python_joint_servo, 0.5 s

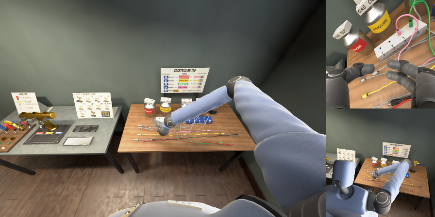R joints 81 24 -126 108 -25 -65 -80, 779 -25 148, 75 8 -66, -40 -73 -55, 27, tips 0 -26 159, 15 24 160, -15 25 160. Torso joints 930. Base. Camera 140 -12 970, 71 -5 -70, -8 -100 0
arm.servo_j([1.416, 0.424, -2.203, 1.889, -0.436, -1.129, -1.404])
arm.gripper.move(0.027)
arm.move_thumb(0.000, -0.026, 0.159)
arm.move_index(0.015, 0.024, 0.160)
arm.move_middle(-0.015, 0.025, 0.160)
torso.move(0.930)
base.move(0.000, 0.000, 0.000)

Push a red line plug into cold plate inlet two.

arm.servo_j([1.322, 0.434, -1.939, 1.814, -0.763, -0.853, -1.081])
arm.move_middle(-0.015, 0.024, 0.160)
